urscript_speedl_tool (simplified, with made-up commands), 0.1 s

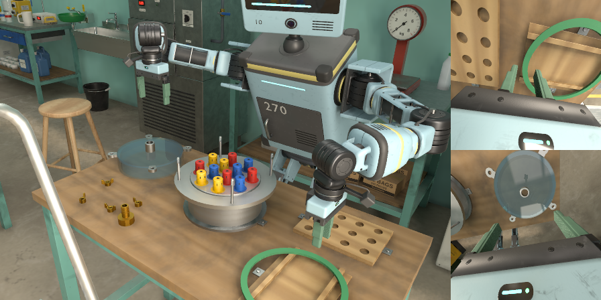R -238 426 1294, 0 100 0, -79 0 62, 110. L 236 589 752, 0 100 1, -64 0 -77, 34. Base. Camera 1522, 1 43 90, 100 -1 0

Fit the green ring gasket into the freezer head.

right: speedl(in_tool([0.000, 0.000, 0.000, 0.00, 0.00, 0.00]), a=5)
right: rq_move(0)
left: speedl(in_tool([0.000, -0.006, 0.003, 0.00, 0.00, 0.00]), a=5)
left: rq_move(175)
set_base([0.000, 0.000, 0.00])
